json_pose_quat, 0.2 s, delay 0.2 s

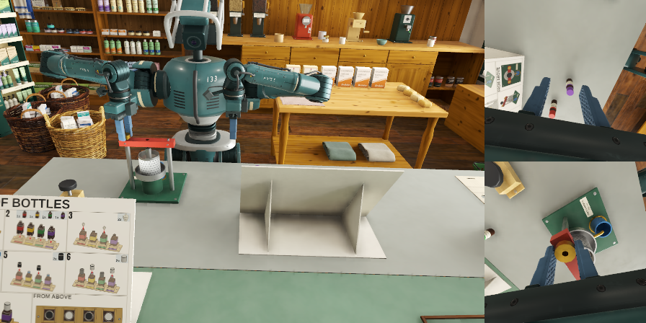R 369 -207 223, 0 0 -100, -96 29 0, 29. L 347 149 233, 1 0 -100, -100 2 -1, 46. Base. Camera 1395 162 688, -88 2 -47, 0 100 3
{"right": {"position": [0.369, -0.207, 0.223], "rotation": [0.000, -0.594, 0.804, 0.000], "gripper": 0.029}, "left": {"position": [0.347, 0.149, 0.233], "rotation": [0.003, -0.701, 0.713, -0.002], "gripper": 0.046}, "base": [0.000, 0.000, 0.000]}

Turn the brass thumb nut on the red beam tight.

{"right": {"rotation": [0.001, -0.804, 0.595, 0.000], "gripper": 0.040}, "left": {"position": [0.347, 0.149, 0.232]}}
